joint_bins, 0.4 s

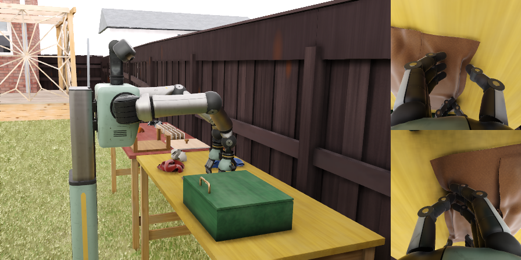R joints 97 9 -127 75 -57 17 -21, 587 -78 19, -3 0 -100, -100 0 3, 0, tips 0 -10 145, 23 -3 145, 0 7 148, -23 -3 145. L joints 97 9 -124 73 -62 18 -23, 590 81 34, -4 1 -100, 100 1 -4, 37, tips 0 28 145, 23 -27 147, 0 -27 147, -23 -27 147. Torso joints 749. Base. Camera -126 -1734 634, 31 94 -18, 95 -31 1

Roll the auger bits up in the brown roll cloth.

128 128 128 128 128 128 128 0 128 128 128 128 128 128 128 128 128 128 128 128 124 129 128 130 131 123 129 60 128 127 128 128 128 128 128 128 128 128 129 128 128 128 128 128
